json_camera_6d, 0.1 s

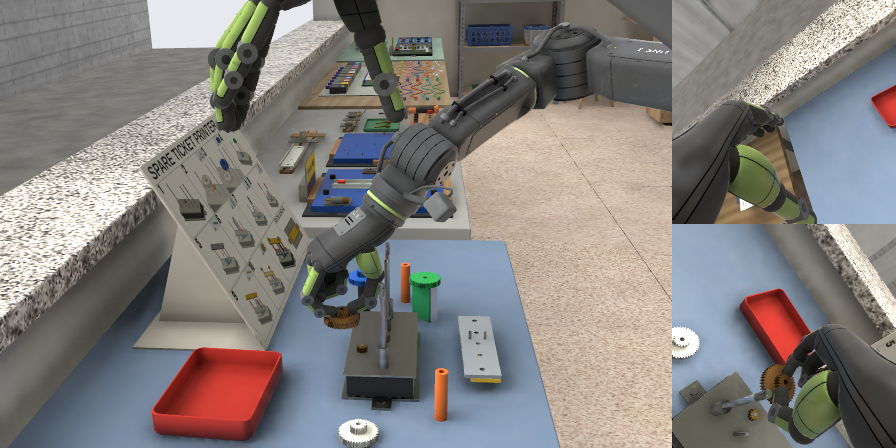R 6 115 947, -1 93 37, -96 9 -26, 4, tips 18 32 107, 18 59 108, 6 43 66, -9 40 58, -21 40 53. L -16 -85 557, 3 94 33, 100 -1 -6, 96, tips 15 12 123, 21 -106 124, 4 -106 125, -13 -107 122, -28 -104 102. Base. Camera 513, -3 -94 -33
{"right": {"position": [0.006, 0.115, 0.947], "rotation": [0.275, 0.362, -0.891, -0.961, 0.090, -0.260], "gripper": 0.004, "thumb": [0.018, 0.032, 0.107], "index": [0.018, 0.059, 0.108], "middle": [0.006, 0.043, 0.066], "ring": [-0.009, 0.040, 0.058], "little": [-0.021, 0.040, 0.053]}, "left": {"position": [-0.016, -0.085, 0.557], "rotation": [0.052, -0.329, 0.943, 0.998, -0.014, -0.060], "gripper": 0.096, "thumb": [0.015, 0.012, 0.123], "index": [0.021, -0.106, 0.124], "middle": [0.004, -0.106, 0.125], "ring": [-0.013, -0.107, 0.122], "little": [-0.028, -0.104, 0.102]}, "base": [0.000, 0.000, 0.000]}

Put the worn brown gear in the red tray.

{"right": {"position": [-0.043, 0.128, 0.939], "rotation": [0.274, 0.358, -0.892, -0.961, 0.083, -0.262], "gripper": 0.000, "thumb": [0.018, 0.038, 0.104], "index": [0.019, 0.052, 0.105], "middle": [0.006, 0.043, 0.064], "ring": [-0.010, 0.041, 0.057], "little": [-0.021, 0.040, 0.052]}, "left": {"position": [-0.017, -0.084, 0.557], "rotation": [0.052, -0.330, 0.942, 0.998, -0.015, -0.060], "gripper": 0.096, "thumb": [0.015, 0.012, 0.123], "index": [0.021, -0.106, 0.124], "middle": [0.004, -0.106, 0.125], "ring": [-0.013, -0.107, 0.122], "little": [-0.028, -0.104, 0.102]}, "base": [0.000, 0.000, 0.000]}
